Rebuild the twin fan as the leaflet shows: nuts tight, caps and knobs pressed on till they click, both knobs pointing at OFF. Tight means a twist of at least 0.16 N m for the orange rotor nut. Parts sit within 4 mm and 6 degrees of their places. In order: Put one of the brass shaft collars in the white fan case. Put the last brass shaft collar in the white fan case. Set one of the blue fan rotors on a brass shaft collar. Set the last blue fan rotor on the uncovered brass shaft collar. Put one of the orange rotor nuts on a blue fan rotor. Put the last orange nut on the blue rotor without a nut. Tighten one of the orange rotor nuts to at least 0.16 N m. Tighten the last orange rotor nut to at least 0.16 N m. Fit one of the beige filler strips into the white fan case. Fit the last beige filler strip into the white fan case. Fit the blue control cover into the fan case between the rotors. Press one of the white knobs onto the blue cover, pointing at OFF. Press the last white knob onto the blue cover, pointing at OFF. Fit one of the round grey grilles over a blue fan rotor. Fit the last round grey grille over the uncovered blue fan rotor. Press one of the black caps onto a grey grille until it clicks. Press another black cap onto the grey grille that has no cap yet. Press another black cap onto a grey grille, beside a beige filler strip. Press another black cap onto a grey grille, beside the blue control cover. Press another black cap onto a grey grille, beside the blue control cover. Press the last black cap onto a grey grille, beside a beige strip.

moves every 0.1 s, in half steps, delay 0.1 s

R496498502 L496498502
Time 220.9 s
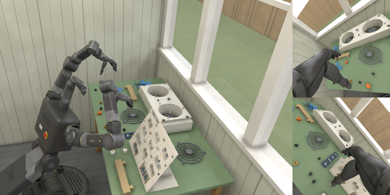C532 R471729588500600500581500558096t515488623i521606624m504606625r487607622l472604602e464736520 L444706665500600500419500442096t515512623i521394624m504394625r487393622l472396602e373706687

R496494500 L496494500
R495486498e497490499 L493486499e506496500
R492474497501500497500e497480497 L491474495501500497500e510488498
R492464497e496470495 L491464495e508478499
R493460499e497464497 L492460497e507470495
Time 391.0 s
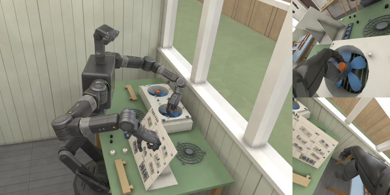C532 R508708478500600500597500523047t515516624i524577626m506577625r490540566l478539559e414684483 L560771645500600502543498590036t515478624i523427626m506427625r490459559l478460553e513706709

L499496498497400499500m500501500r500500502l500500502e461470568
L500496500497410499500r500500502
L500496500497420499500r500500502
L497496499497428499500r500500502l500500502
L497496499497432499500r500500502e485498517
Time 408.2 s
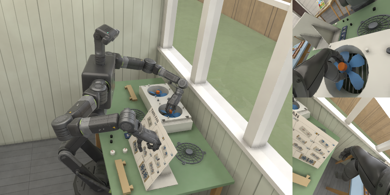C532 R508708478500600500597500523047t515516624i524577626m506577625r490540566l478539559e413684483 L560771645501600501557498582037t514479625i524427626m506427626r490458561l478460555e515709705

L497496499497392499500r500500502
L497496499497398499500r500500502l501501503e459480567
L499496498497410499500l500500502
L499496498497420499500r500501501
L500498500497426499500e480498524
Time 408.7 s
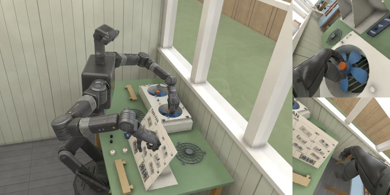C532 R508708478500600500597500523047t515516624i524577626m506577625r490540566l478539559e413684483 L560771645500600502472498596037t515479625i524427626m506427626r490459565l479461559e504705723

L498500501497424499500r500500501e478532514
L499500498498420501500e475566502
L501498502500414500500e477582486
L503498503499402498500
L503498503501390497500
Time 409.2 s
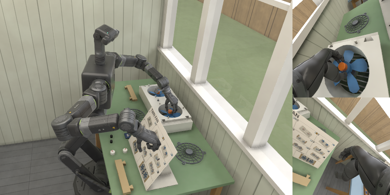C532 R508708478500600500597500523047t515516624i524577626m506577625r490540566l478539559e414684483 L559771644499600501418499558037t515479625i524427626m506427626r490460566l479461559e499714725

L503500501502386499500
L500498500500392500500
L500500500500428500500
L499500503502468499500
hold
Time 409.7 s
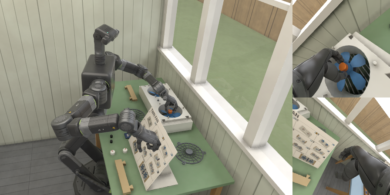C532 R508708477500600500597500523047t515516624i524577626m506577625r490540566l478539559e413684483 L560771644500600499403500477037t515479625i524427626m506427626r490460566l479461559e502727712

hold
hold
L501500502501500502500t500494500i500507500m500506500
L503500501
Lt500494500i500507500m500506500
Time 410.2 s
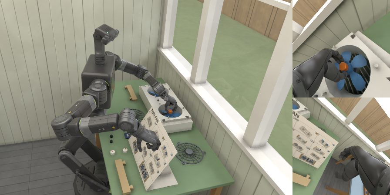C532 R508708478500600500597500523047t515516624i524577626m506577625r490540566l478539559e413684483 L560771645500600500404500473037t515479625i524427626m506427626r490460566l479461559e503727711

Lt500497499i499503499m500502499
Lt501490497i499506498m500504498r500500498l500500499
L501500502500508500500t502483495i499509497m500506497r500500497l501500497
L501498502500544500500t502481494i499510497m500507497
L501498502500584500500t502481494r500500497l501499497e479464563
